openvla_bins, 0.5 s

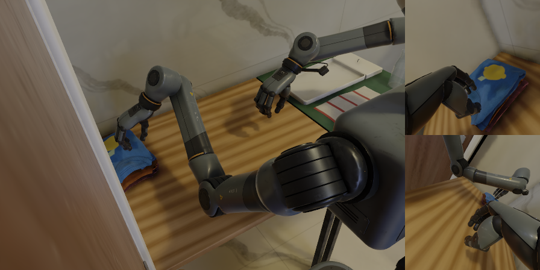R 227 -78 1037, -4 79 61, -86 28 -42, 23, tips 17 27 124, 25 66 125, 6 66 125, -14 67 121. L -209 12 988, 1 75 66, 93 -25 26, 30, tips 17 -24 123, 26 -70 124, 6 -71 124, -15 -70 121. Base. Camera 766, -10 -74 -66

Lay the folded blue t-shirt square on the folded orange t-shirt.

128 128 128 128 128 128 60 128 128 128 128 128 128 128 128 128 128 128 128 143 140 132 126 119 121 77 128 127 128 128 129 128 128 129 128 128 128 128 128 128 128
